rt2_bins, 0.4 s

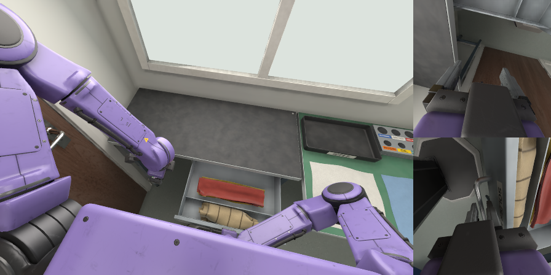R 142 -52 717, 17 0 -98, 98 -1 17, 22. L 320 231 861, 14 20 -97, -99 1 -14, 90. Base. Head 12 58. Camera 117 14 1478, 52 11 -85, 21 -98 0

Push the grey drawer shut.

0 128 128 126 128 127 128 196 128 128 128 128 128 128 11 128 128 128 128 128
